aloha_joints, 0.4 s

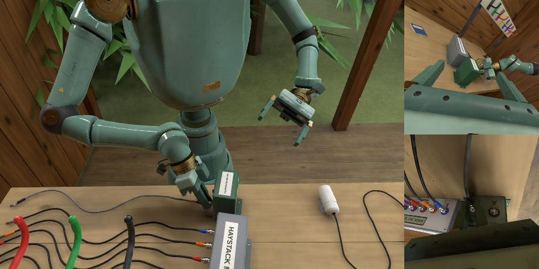R joints 25 45 -60 112 38 -69 27, 415 -177 50, 49 19 -85, -75 59 -30, 14. L joints 9 44 -41 113 124 -22 126, 394 73 194, 45 -89 -12, -79 -45 41, 110. Torso joints 419. Base. Camera 792 -361 694, -66 32 -68, 48 88 -5
[0.153, 0.772, -0.709, 1.965, 2.163, -0.380, 2.191, 1.00, 0.435, 0.786, -1.050, 1.956, 0.665, -1.198, 0.476, 0.13, 0.419, 0.000, 0.000, 0.000]

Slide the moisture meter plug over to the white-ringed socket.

[0.154, 0.774, -0.709, 1.967, 2.163, -0.379, 2.191, 1.00, 0.639, 0.814, -1.063, 1.591, 1.742, -1.096, -0.042, 0.00, 0.419, 0.000, 0.000, 0.000]
